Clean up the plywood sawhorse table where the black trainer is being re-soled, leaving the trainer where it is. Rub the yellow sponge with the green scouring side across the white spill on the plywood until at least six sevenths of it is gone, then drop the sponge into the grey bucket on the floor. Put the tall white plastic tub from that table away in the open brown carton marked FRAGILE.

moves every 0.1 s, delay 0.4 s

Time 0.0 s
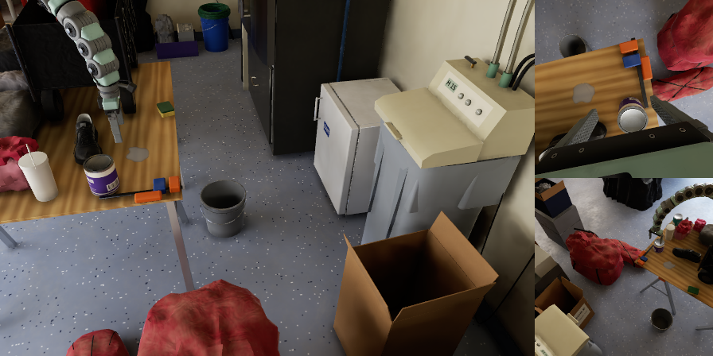C539 R368720583500600500520500402110e336606604

hold
B500499501
B502495505
B503489511
B505483517
B507478522
B508474527
B510469532
B511464537
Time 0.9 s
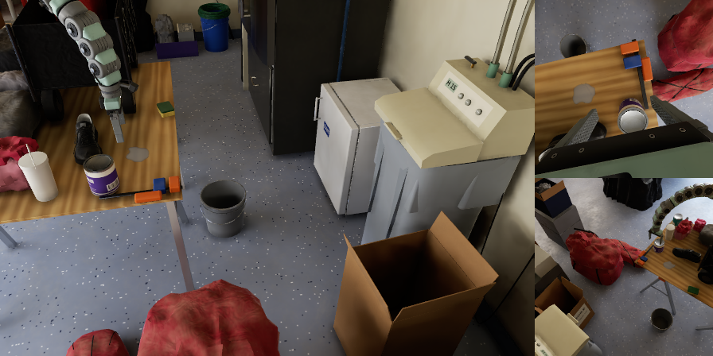C539 R371720584500600500522500403110e339606604

B513460542
B515456546
B516452550
B517448553
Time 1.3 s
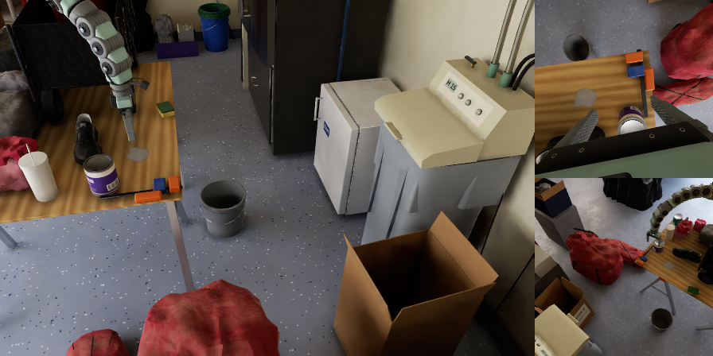C539 R381720587500600500531500405110e348606604

B519445557
B520442560
B521440563
B522437565
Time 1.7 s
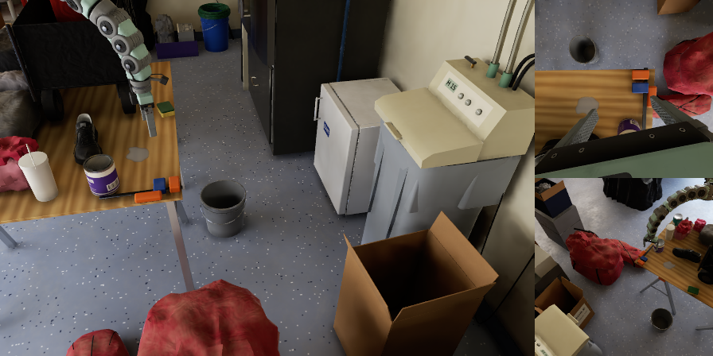C539 R398720594500600500545500411110e363606606

B523435567
B523434569
B524433570
B524432571
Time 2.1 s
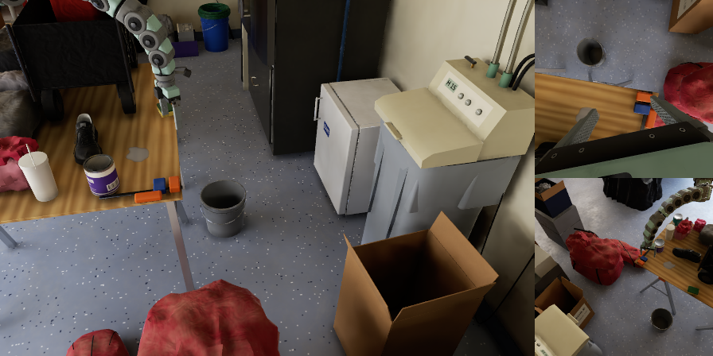C539 R417720606500600500561500421110e381606612

B525432571
B525432571
B524433571
B523434570
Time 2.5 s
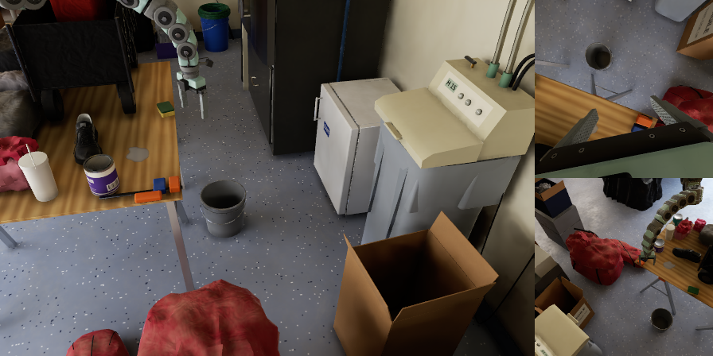C539 R434720622500600500574500433110e395606619

B523435568
B523436566
B522438564
B520441562
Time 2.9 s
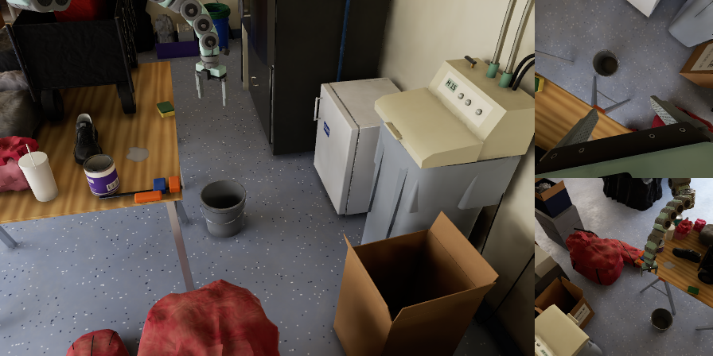C539 R450720647500600500589500454110e415606637

B519444559
B518447556
B517450552
B515453548
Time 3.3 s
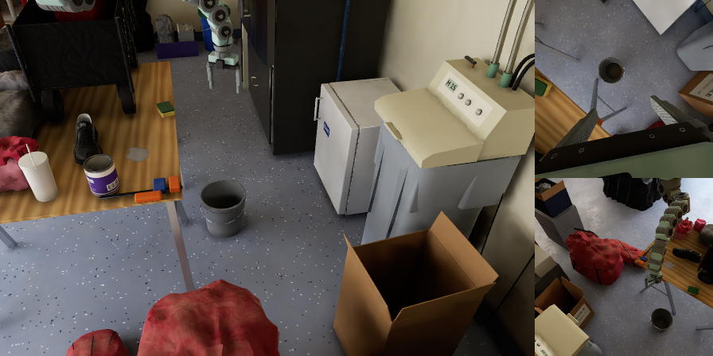C539 R459720671500600500596500473110e427606653

B514457544
B512462539
B511467534
B509471530
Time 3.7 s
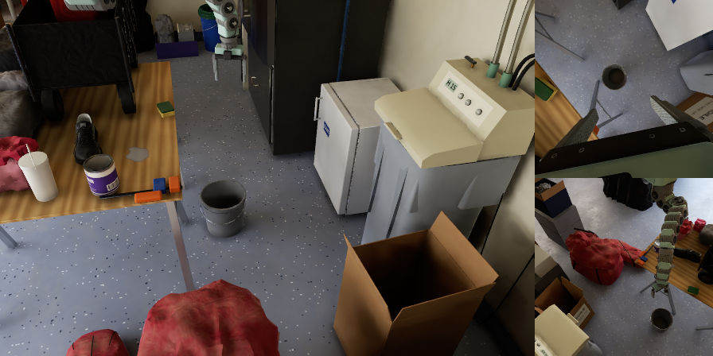C539 R463720691500600500599500489110e434606668

B507476525
B506481519
B504487514
B502492509
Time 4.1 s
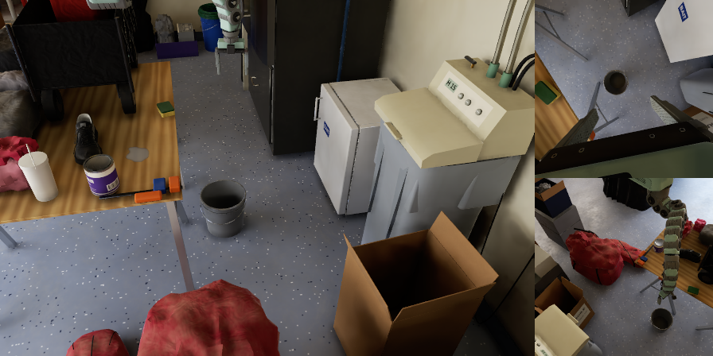C539 R463720704500600500600500500110e436606676

hold
hold
hold
hold
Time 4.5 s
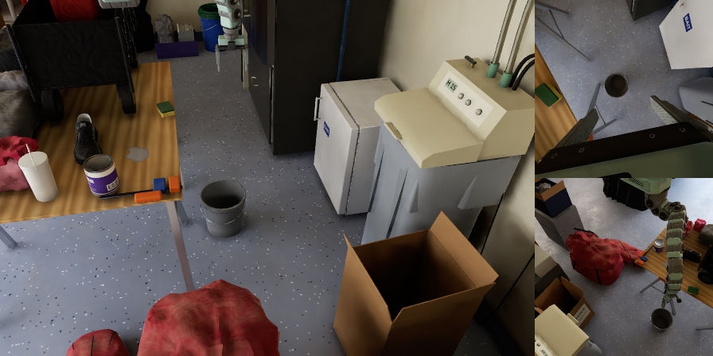C539 R463720712500600500600500507110e438606682

hold
hold
R502500499
R504500498499500499500
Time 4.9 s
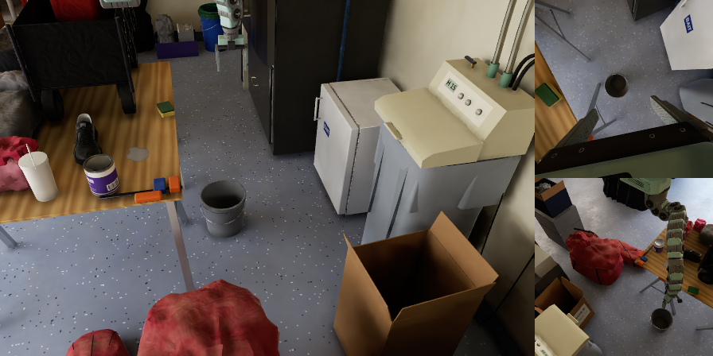C539 R463720712500600500600500507110e438606682

R507501498498501498500
R509501497498501497500
R512501496497501497500
R513501496496501496500
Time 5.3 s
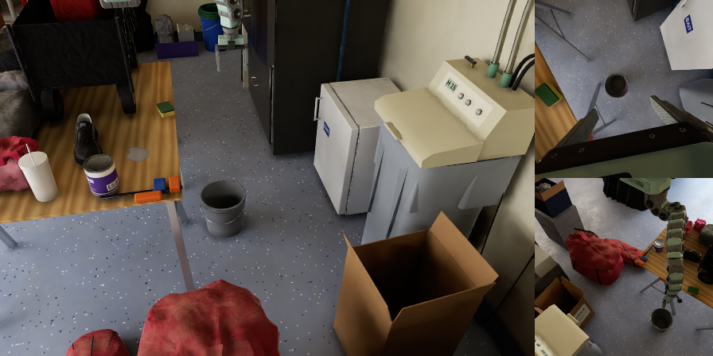C539 R463720712500600500600500507110e438606682

R515501496496500495500
R515501496496500495500
R516501496496501494500e492512507
R516501499495501494500e489514509
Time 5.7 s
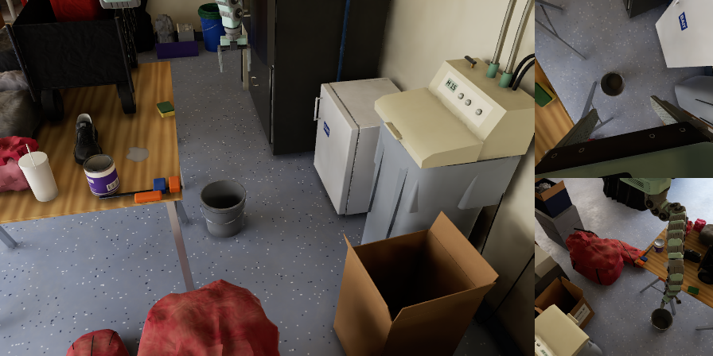C539 R468720710504600496600496505110e437608685

R513502499495500494500e488517509
R513504500495499493500
R509504503495499493500
R505507504495498494500
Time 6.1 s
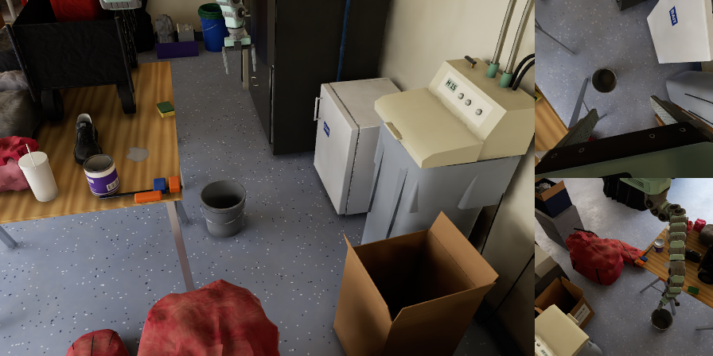C539 R474721709511599490599489505110e435612688

R502508506495498494500
R497511507495497494500
R491515506495496495500e478533506
R486519506495496496500e477537501
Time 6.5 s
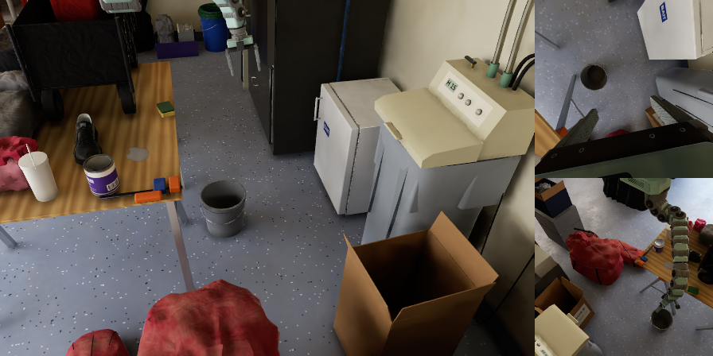C539 R479722709520596482598481507110e430620692

R481524505496496497500e479536501
R475526506496495498500e478536499
R469528508496494499500e477537497
R461531510497493499500e473537496
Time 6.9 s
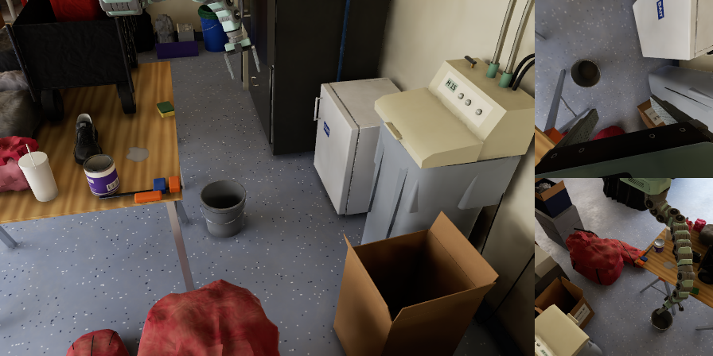C539 R477728712527593476596475513110e423633694

R455534508498493500500e472538493
R450532509500493502500e473536490
R453526513502493502500e476532488
R455519519504493503500e481527487
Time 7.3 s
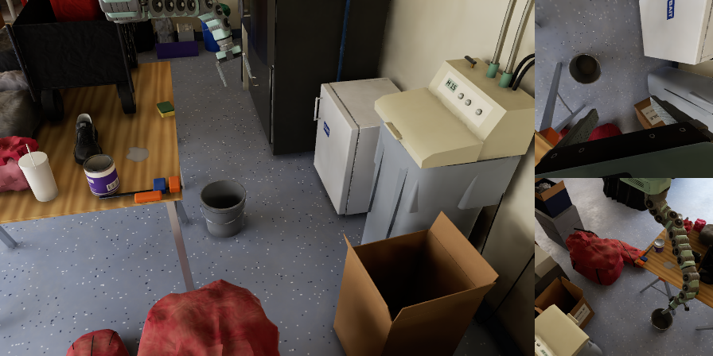C539 R465739714531591472594474522110e413649694

R454515519506493504500
R452514514506494505500
R450515508505495506500
R450512507505495506500
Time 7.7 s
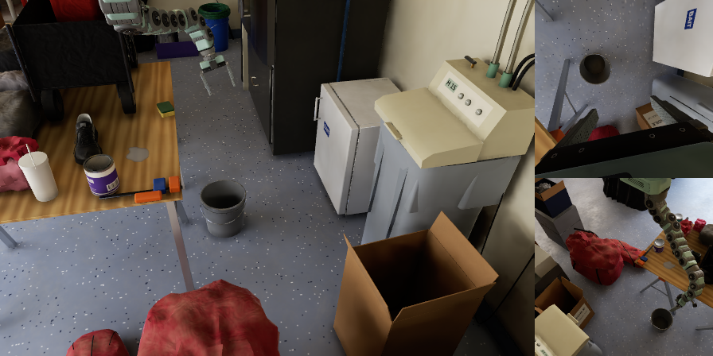C539 R445751720533591476592475532110e402662690

R449510502505495507500
R449508498505496508500
R453506496504497508500
R456504496504497508500
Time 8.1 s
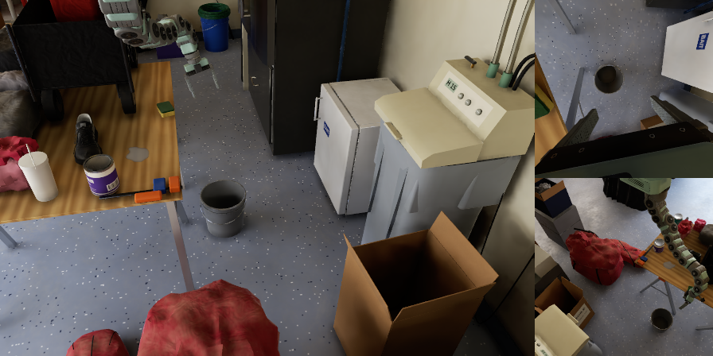C539 R424757725527595486590480538110e394671683

R459503494503498508500
R462501492502499507500
R466499494502499507500
R470498494502499507500e490507488
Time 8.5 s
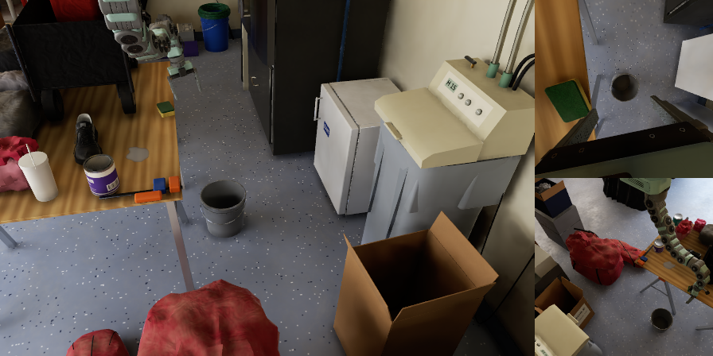C539 R403760725518598494590486542110e389678674

R476499492501499506500
R479498494501500505500
R483497497501500504500
R488498496501500503500
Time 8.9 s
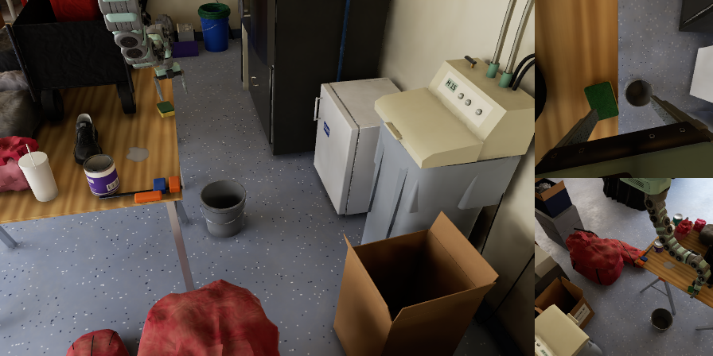C539 R387760722508600498590494544110e385681668

R492499497
hold
R499500500
R500500499
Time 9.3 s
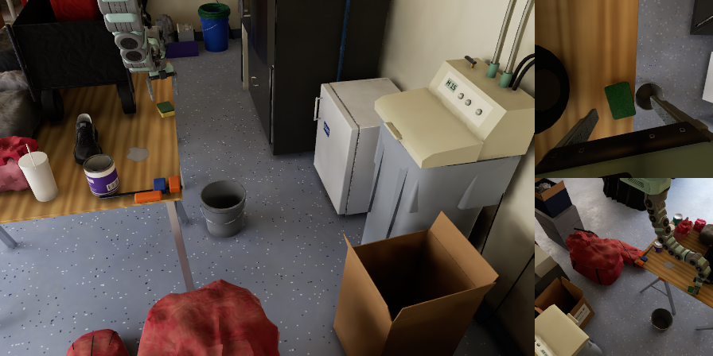C539 R378759720501600500590499544110e382683665

hold
hold
R500505500500500500497
R501512499
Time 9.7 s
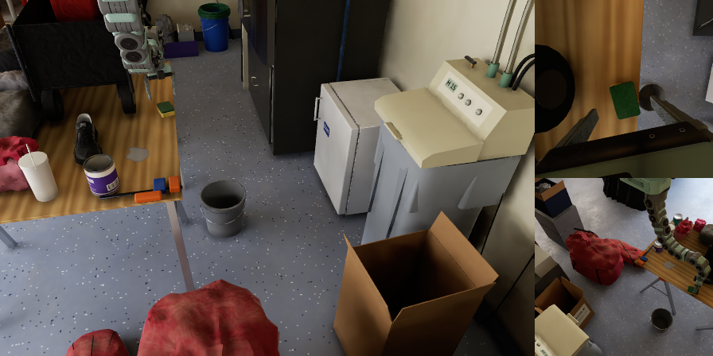C539 R377758719500600500590500544110e382683665

R502521499500499500500
R503528499500499500496
R502529499501499501497
R501526500
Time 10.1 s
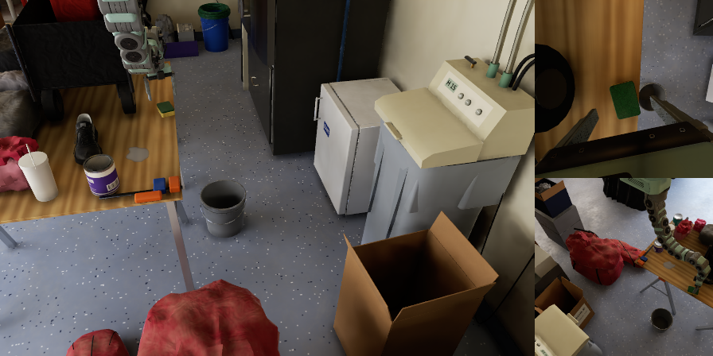C539 R377760719500600500590500544110e382683665

R501520500501500500497
R500513502
R500506501501500500497
hold
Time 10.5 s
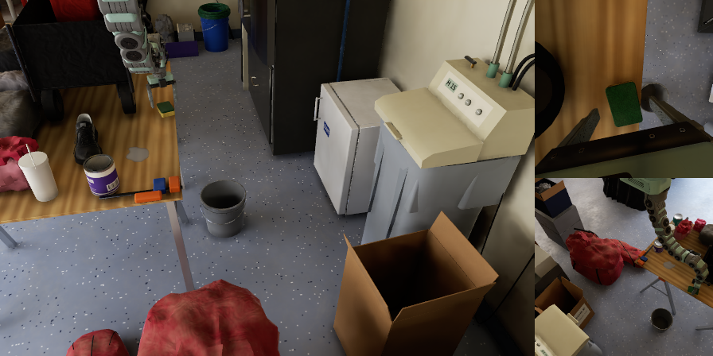C539 R378770718500600499589500545104e383686665

R500500501500500500497
R500500500
R500499501500500500497
R500500499
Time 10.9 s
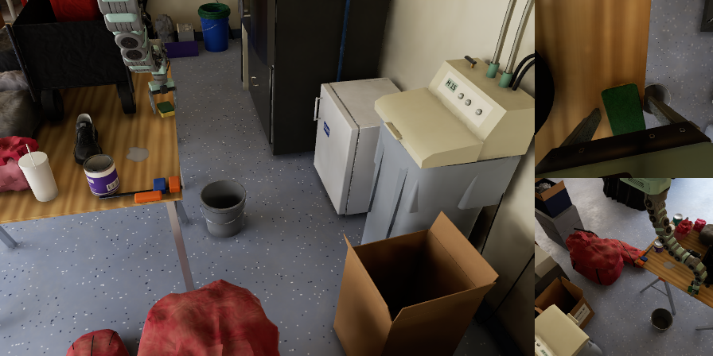C539 R378777718500600500589500545098e383687666

R500500500501500500497
hold
R500500500500500500497
hold
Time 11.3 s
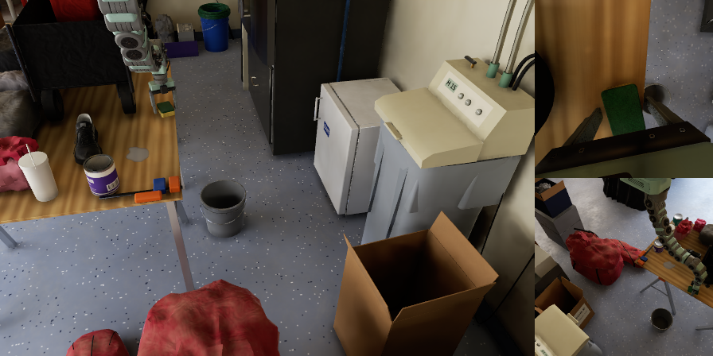C539 R378777718500600500589500545092e383687666

R500500501500500500497
hold
R500500500500500500497
hold
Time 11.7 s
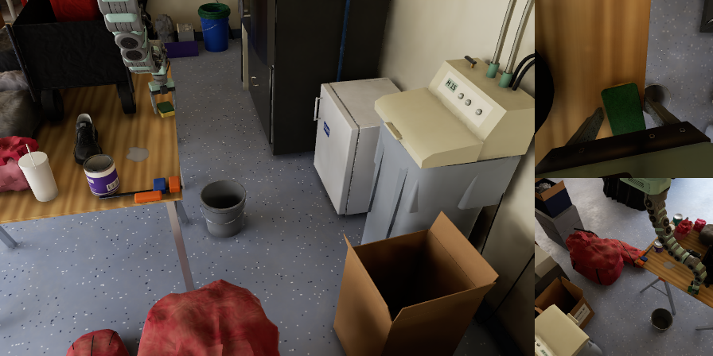C539 R378777718500600500589500545086e383687666

R500500500500500500497
hold
R500500500500500500497
hold
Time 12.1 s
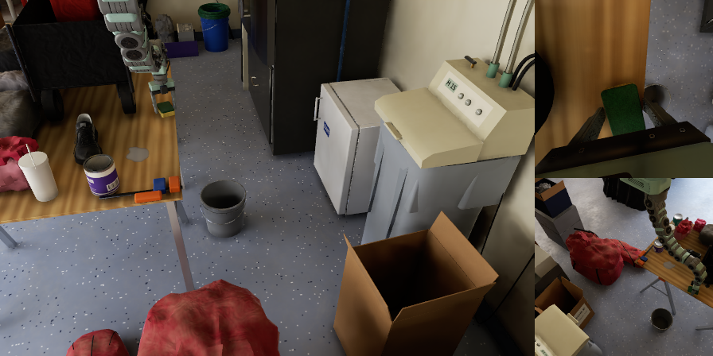C539 R378777718500600500589500545080e383687666

R500500500500500500497
hold
R500500500500500500497
hold
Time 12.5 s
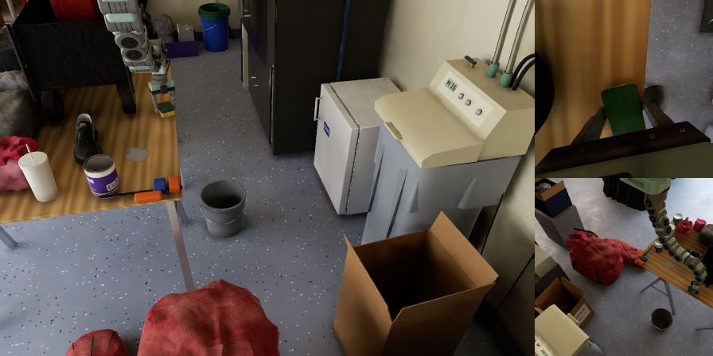C539 R378777718500600500589500545074e383687666

R500500500500500500497
hold
R500499500500500500497
hold
